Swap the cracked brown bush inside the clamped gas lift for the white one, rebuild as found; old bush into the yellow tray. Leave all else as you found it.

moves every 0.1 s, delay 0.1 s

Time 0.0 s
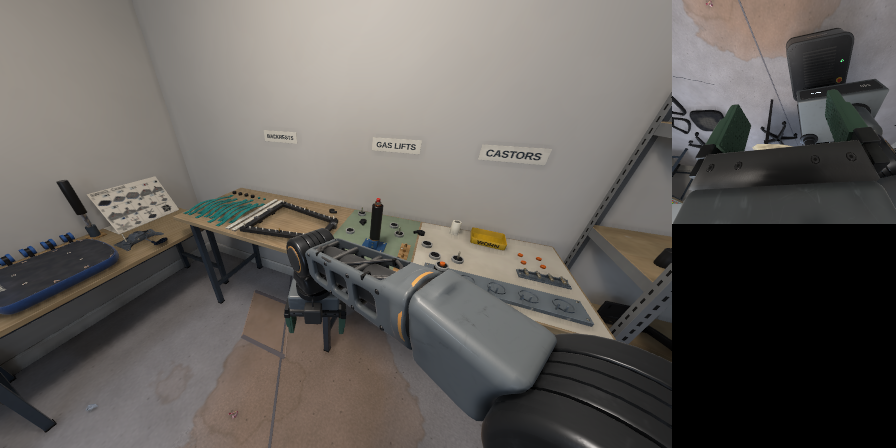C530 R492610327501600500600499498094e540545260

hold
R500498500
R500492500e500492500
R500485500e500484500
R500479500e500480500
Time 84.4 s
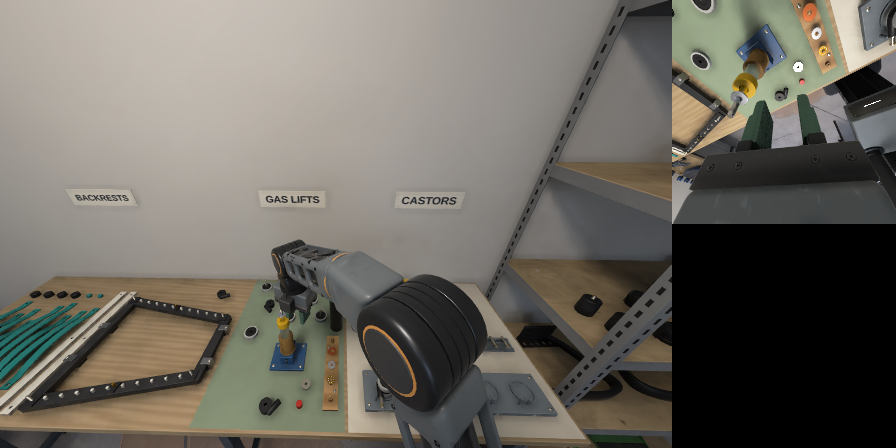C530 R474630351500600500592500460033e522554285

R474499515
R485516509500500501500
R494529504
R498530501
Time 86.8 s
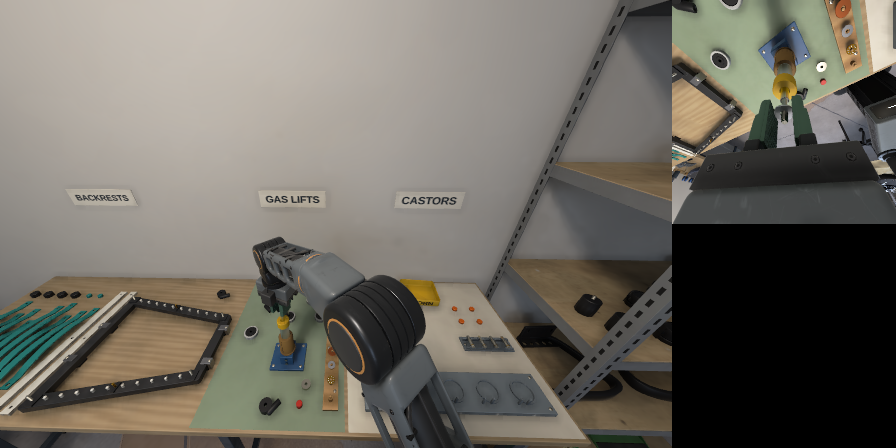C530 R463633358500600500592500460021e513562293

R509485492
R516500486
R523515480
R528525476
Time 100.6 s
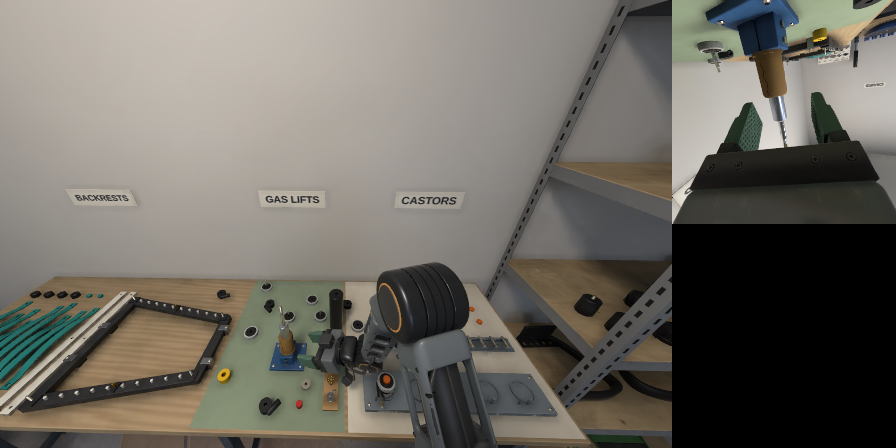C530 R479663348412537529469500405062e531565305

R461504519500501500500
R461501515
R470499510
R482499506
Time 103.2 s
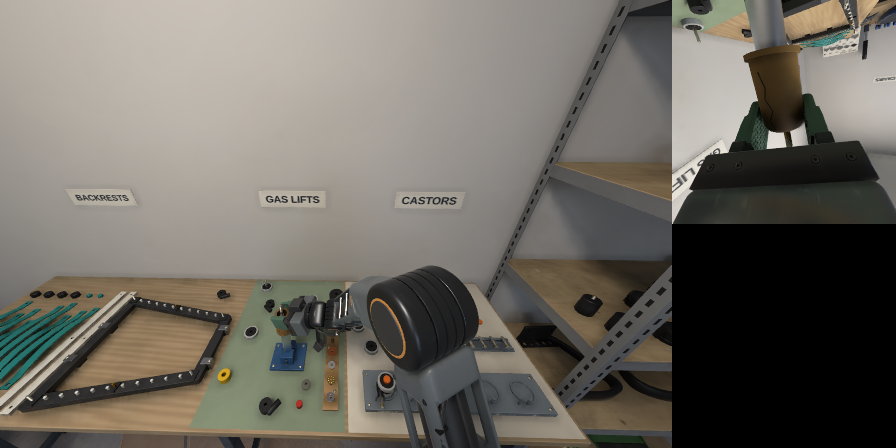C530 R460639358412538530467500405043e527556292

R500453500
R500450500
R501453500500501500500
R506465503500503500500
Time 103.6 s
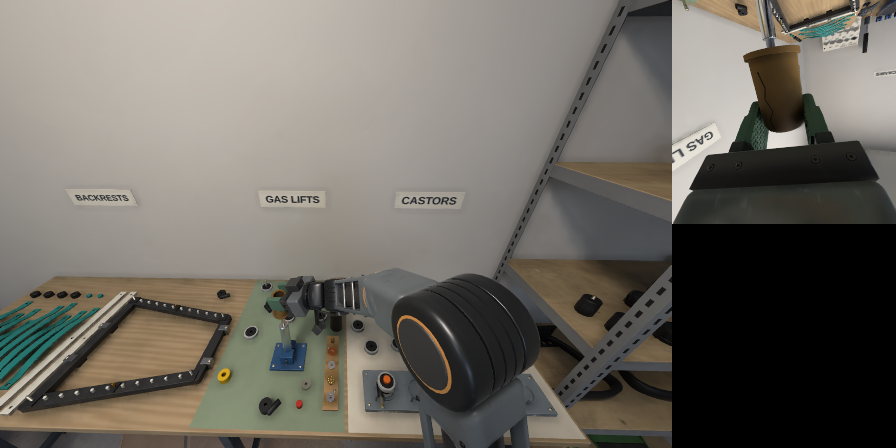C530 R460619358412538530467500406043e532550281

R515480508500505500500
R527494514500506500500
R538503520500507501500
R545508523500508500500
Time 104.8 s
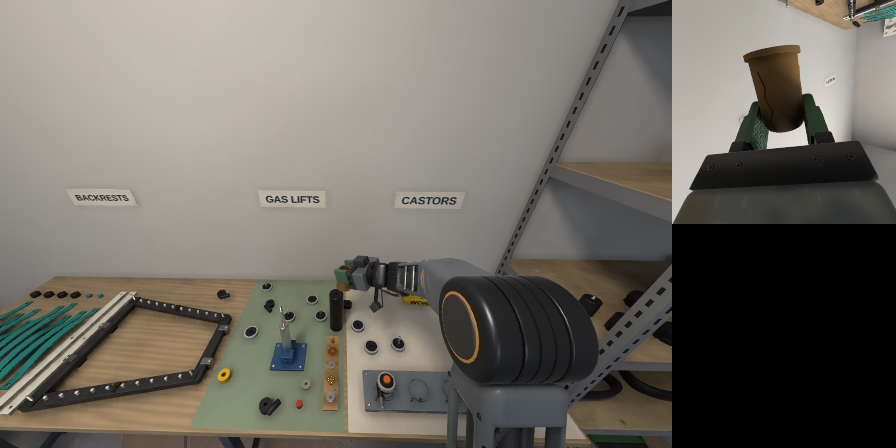C530 R509619383427537557438499421043e544551286

R547515523500509499500
R548516523500509500500
R547517523500509500500
R547517523500509500500
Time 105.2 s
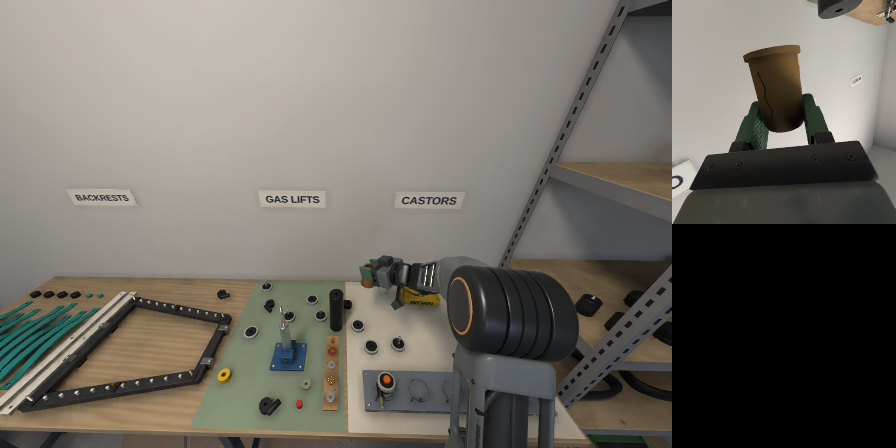C530 R530626393435538566429500430043e551556294

R547517523501510500500
R547518523501510500500
R546519523500509500500
R546520523500509500500
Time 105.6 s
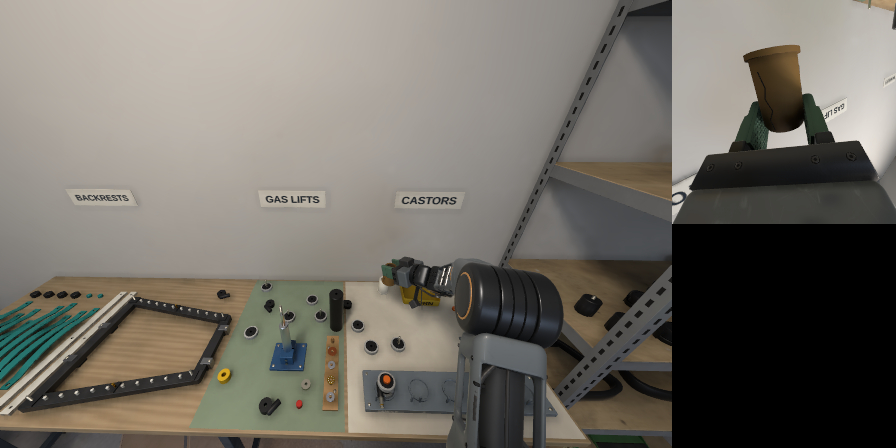C530 R551634403445537575420500441043e559563302

R546520522500509500500
R546521522500509500500
R545521522500509499500
R545522522500509499500
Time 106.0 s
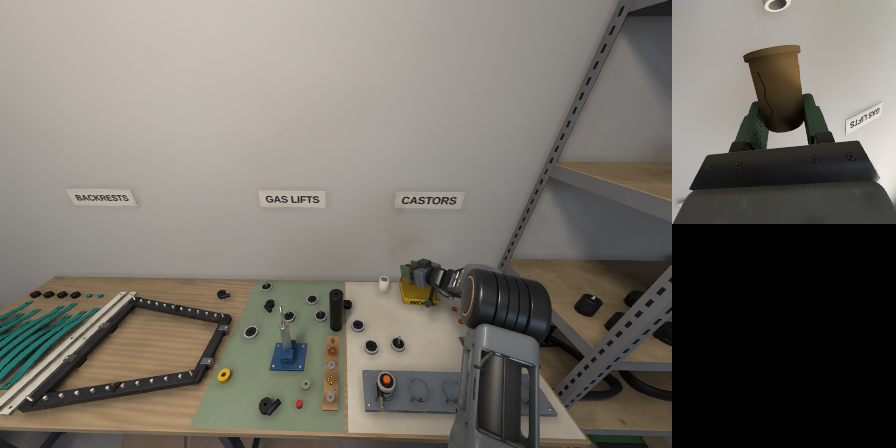C530 R571643413455537581412500452043e567573310

R545523522500509500500
R541523520500509500500
R535523517500509500500
R525523512500507500500
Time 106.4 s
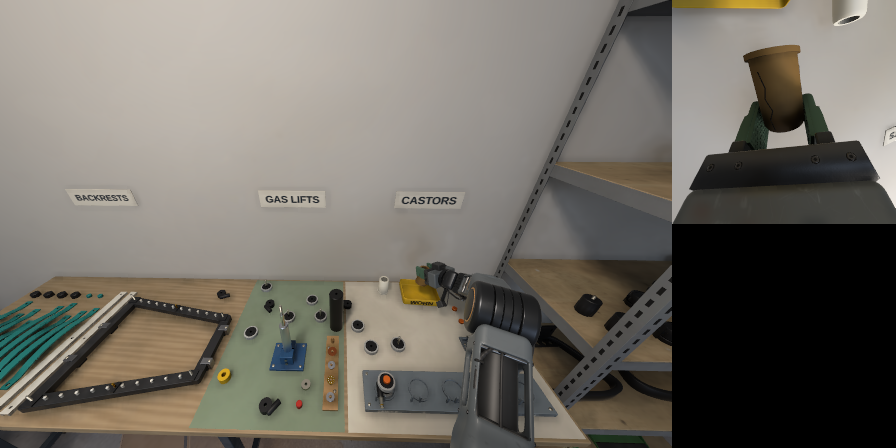C530 R591653423466538586407500463043e575587317

R512523506500505500500
R503518502
R499510501
R500504501
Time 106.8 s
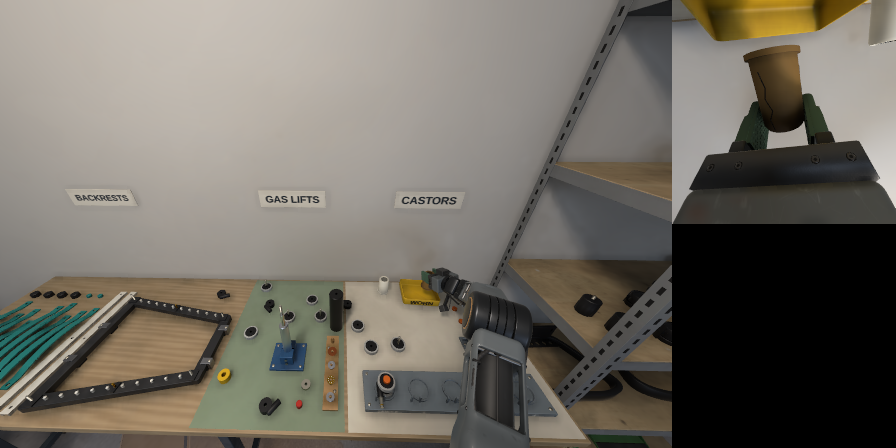C530 R598663426473538588404500471043e578596320

hold
hold
hold
R493503502
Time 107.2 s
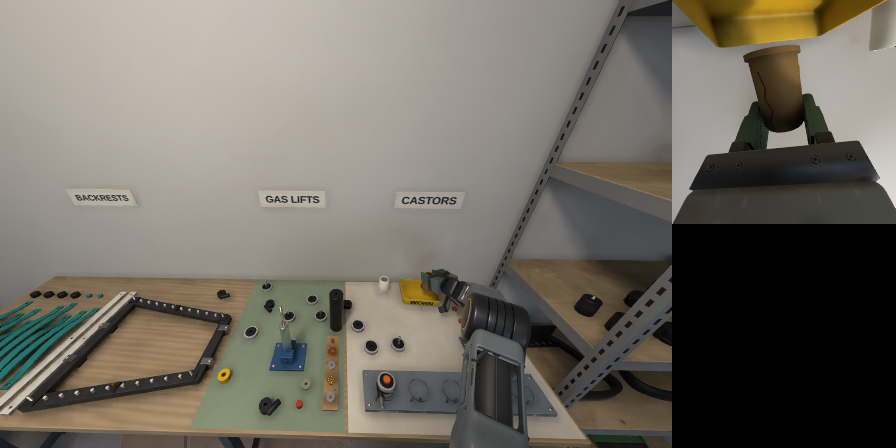C530 R598664426473538588404500471043e578597320

R487509505
R486519506
R489526505
R494525502
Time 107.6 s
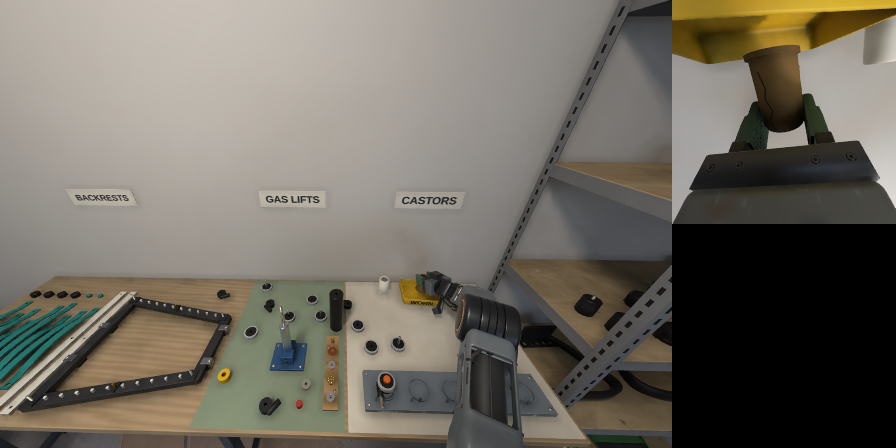C530 R593670428473538588404500471043e577600322

R498518501
R500510500
R500505500
hold
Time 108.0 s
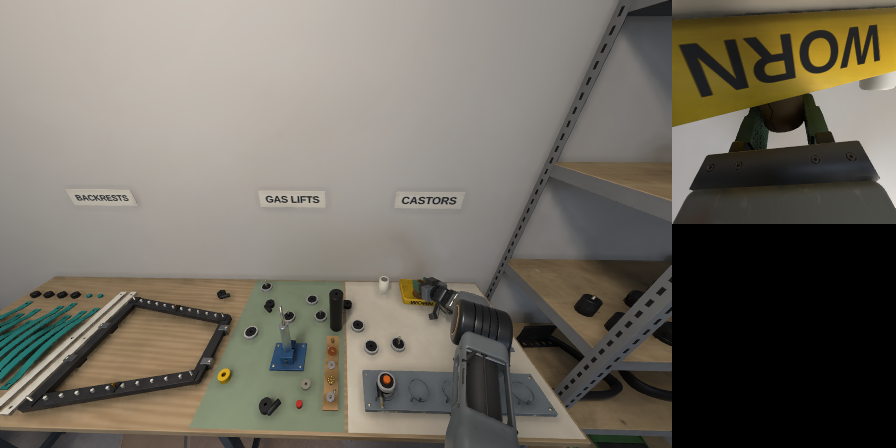C530 R592677429473538588404500470043e577606324

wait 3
R500501500
R500502500
R500502500
R500500500
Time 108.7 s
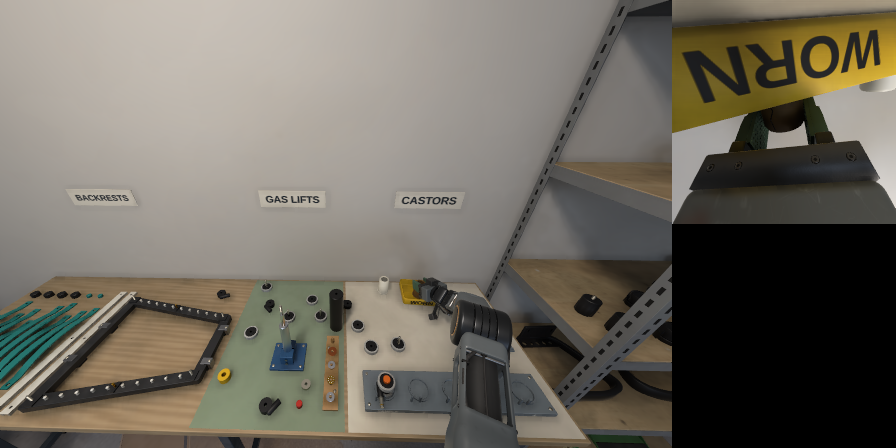C530 R592678429473538589404500471043e577607324

hold
hold
hold
hold
hold
R500500500500500500519
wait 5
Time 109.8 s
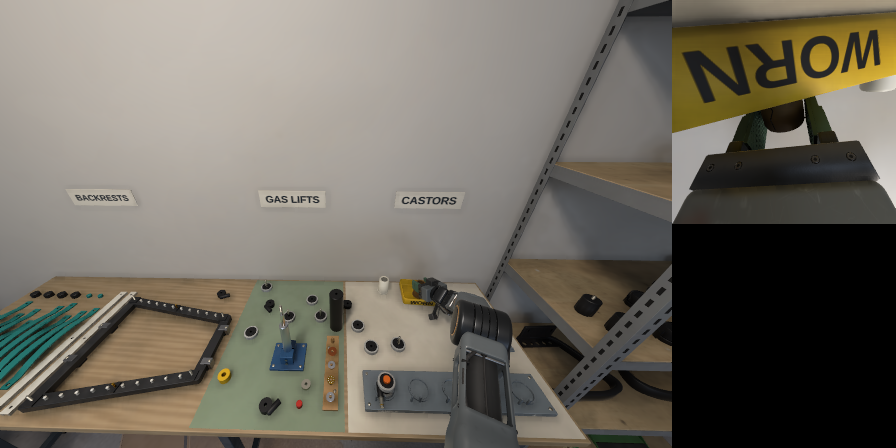C530 R592678429473538588404500471052e577607324

hold
hold
R500498499
R500490499
R500480500
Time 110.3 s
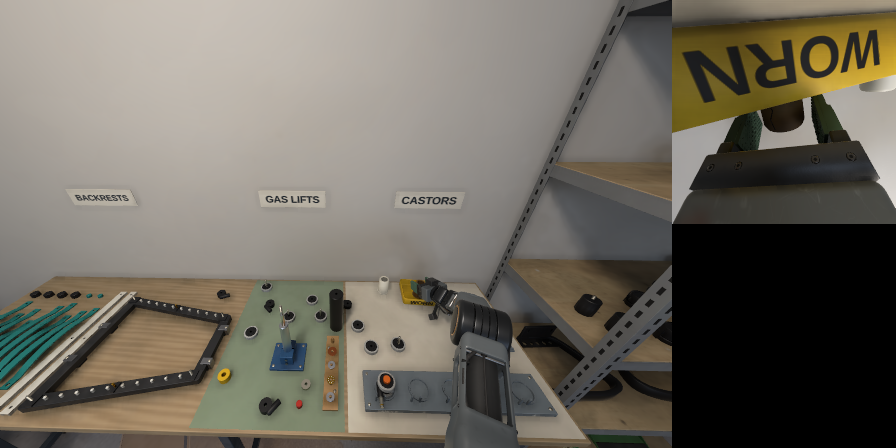C530 R592677428473538588404500471062e577606324

R498470500500501500500
R493465500500502500500
R481465501500503500500
R469470502500503500500
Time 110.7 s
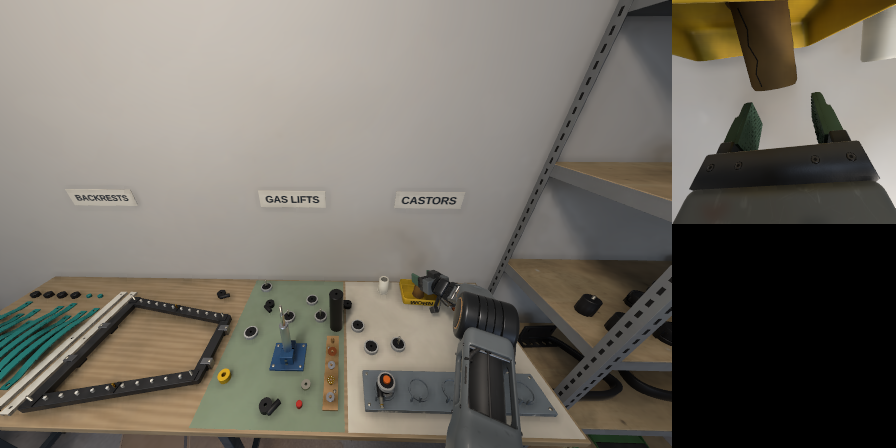C530 R591665428474538589404500472062e575597322

R459478502500504500500
R454487502500505500500
R452499503500504500500
R454509503500504500500
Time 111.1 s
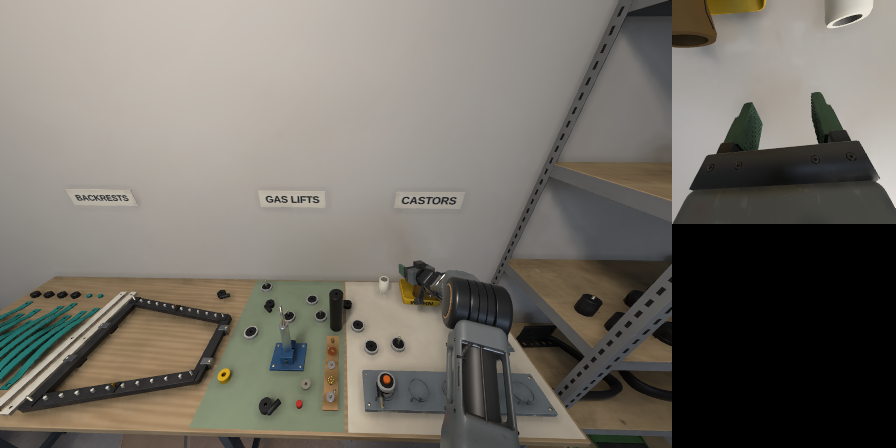C530 R574655429480537591402500478062e564585320

R463519502500504500500
R472524501500503500500
R485523501500502500500
R496518500
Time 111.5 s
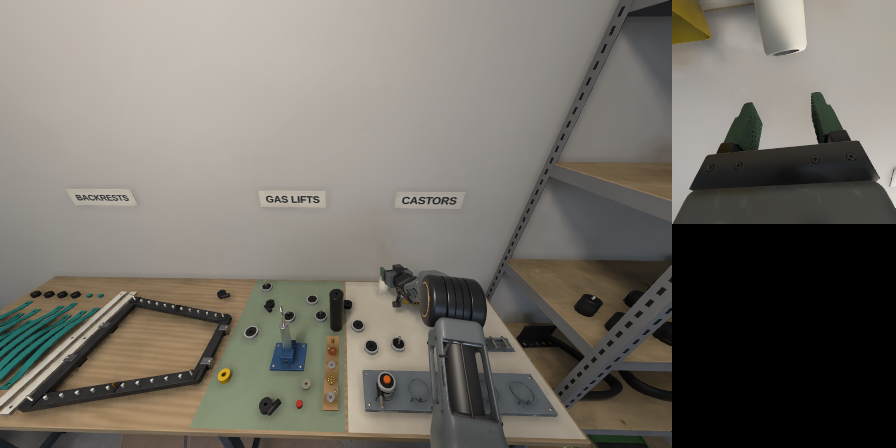C530 R557662430485538591401500484062e555586323

R500511500
R501506500
hold
R500500500
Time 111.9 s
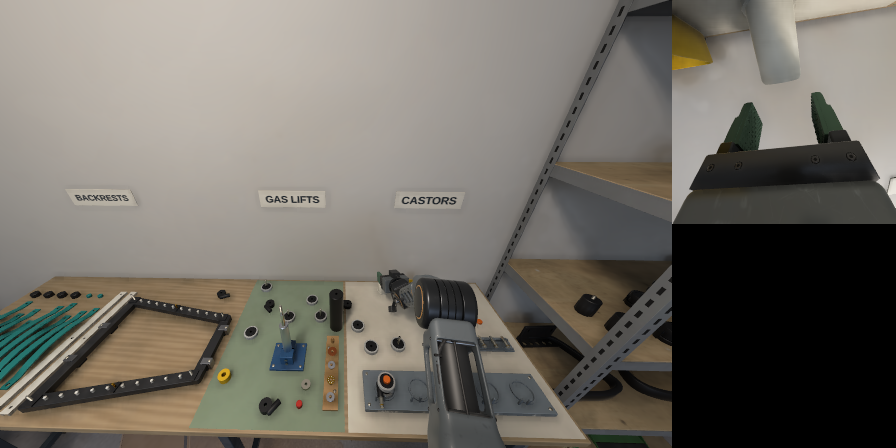C530 R556668430486538592401500484062e554590325

hold
hold
hold
R499504505
R497509510
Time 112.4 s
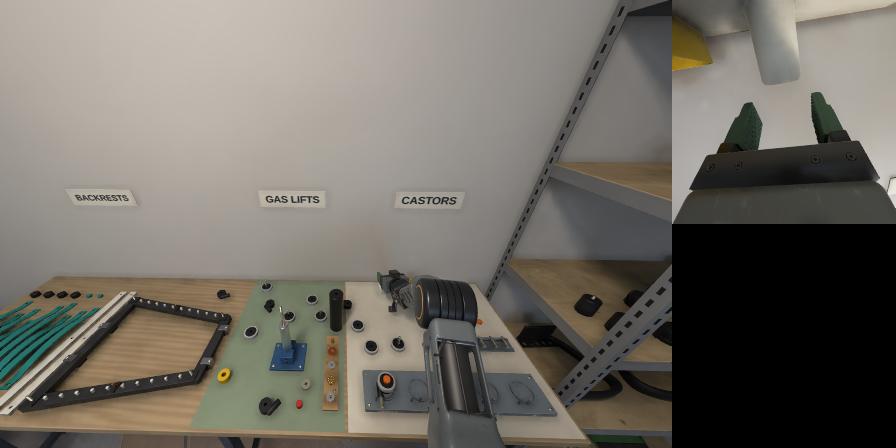C530 R556668431486538592401500484062e554590325

R497517511
R497520509
R499518505
R500512502
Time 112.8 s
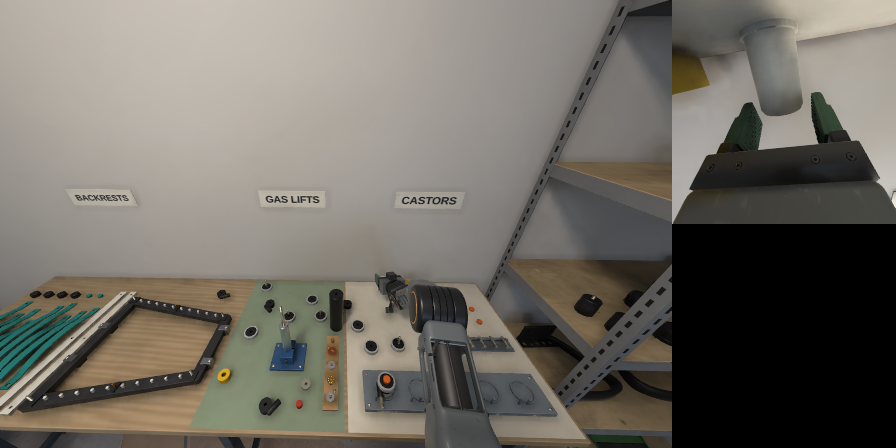C530 R554676435486538591401500484062e554597328

R500506500
R500504500
hold
hold
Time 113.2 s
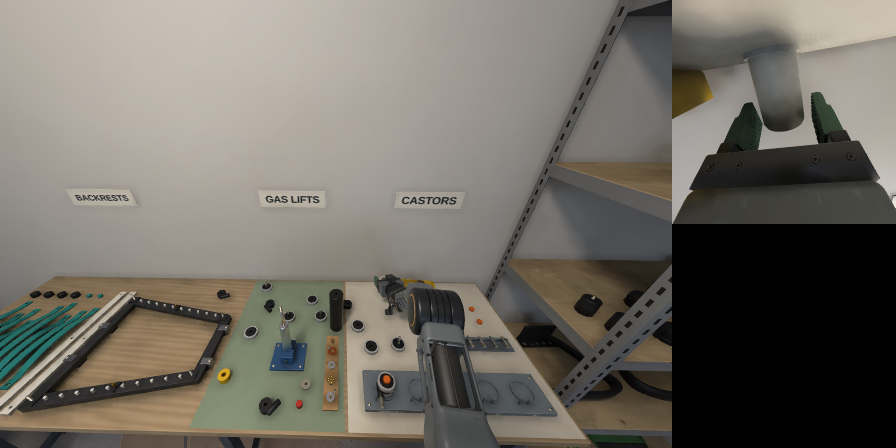C530 R555679435486538592401500484062e554600329

hold
R500500500500500500460
R500500500500500500460
R500500500500500500460
R500500500500500500460
R500500500500500500460
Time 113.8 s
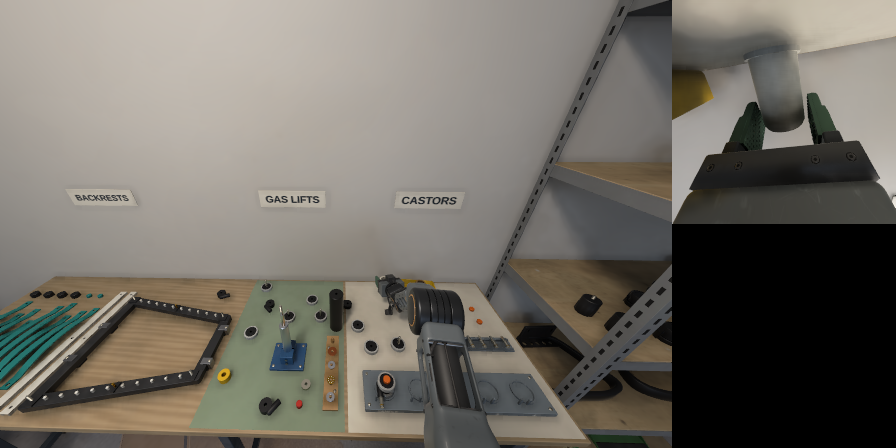C530 R555679435486538592401500484049e554601329

R500500500500500500490
R500495500500500500490
R500486500500500500490
R500474499
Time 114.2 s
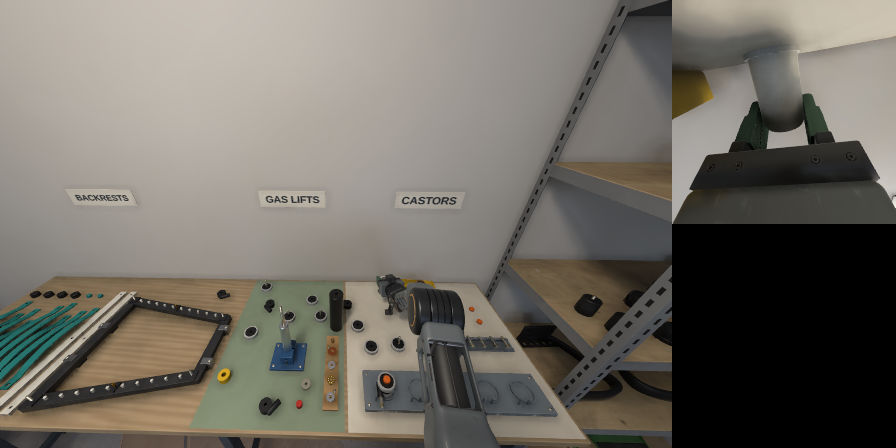C530 R555678435486538591401500484043e554600329

R499464498500498500500
R493460495500495500500
R484465488500492500500
R474469481500490500500
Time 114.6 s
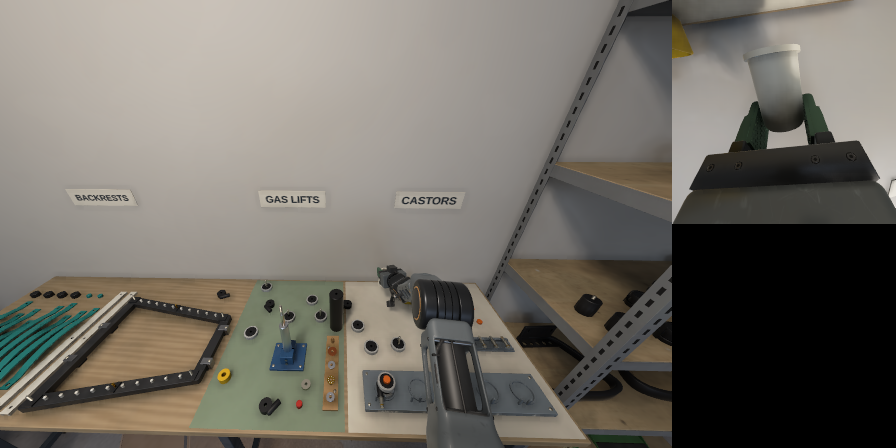C530 R553664434483538591402500481043e553589325

R467470475500489500500
R464471472500488500500
R463472472500488500500
R463473472500488501500
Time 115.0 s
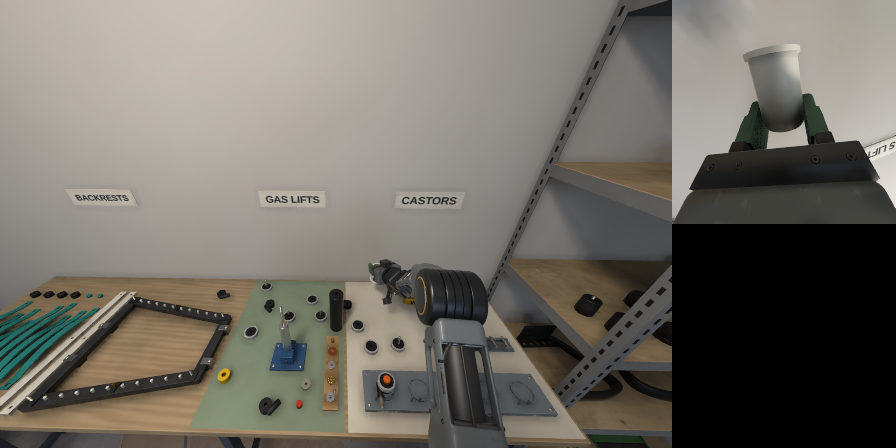C530 R540650424468538587406501466043e550576317

R463474472500488500500
R463474471500488500500
R462475470500488500500
R461476470500488500500
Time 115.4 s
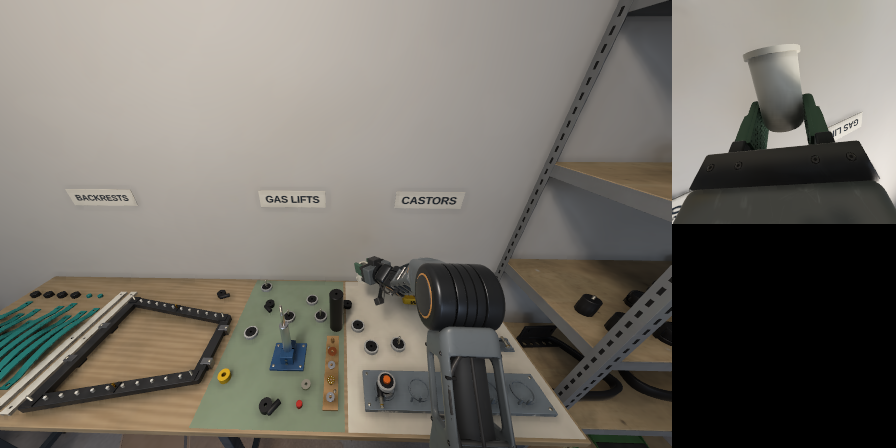C530 R524638411454537580413500450043e545564306

R461476470500487500500
R461477469500487500500
R461478469500488501500
R460479469500488501500
